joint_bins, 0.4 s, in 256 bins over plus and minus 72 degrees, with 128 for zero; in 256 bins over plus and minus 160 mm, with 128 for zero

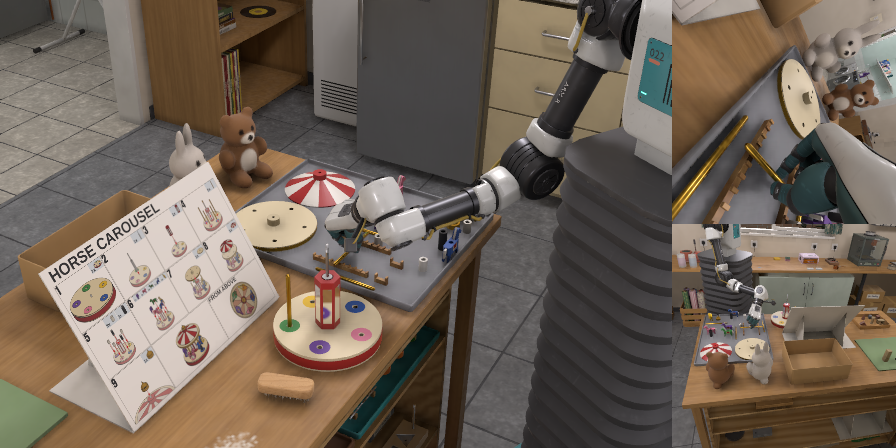R joints 10 10 74 -34 -84 54, 391 -433 832, -36 -21 -91, 49 -87 0, 0, tips 15 38 125, 16 56 126, 7 44 73, -10 40 65, -22 39 59. Torso joints 455. Base. Camera 1153 892 1860, -41 -74 -54, -88 48 0

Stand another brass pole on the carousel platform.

125 132 147 144 125 125 1 128 130 127 129 125 127 128 128 125 128 128 126 129 129 126 128 128 128 128
